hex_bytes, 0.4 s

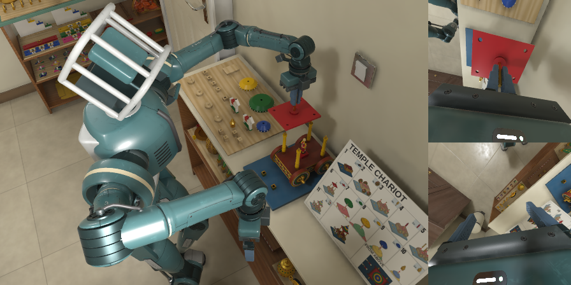R 12 893 456, 0 100 0, 11 0 99, 110. L 195 942 975, -4 100 -6, 90 6 43, 7. Base. Camera 1238, -7 76 65, 100 9 0

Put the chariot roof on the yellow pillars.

8008008008008008000004D37E38C276B8797E2FFF800800800
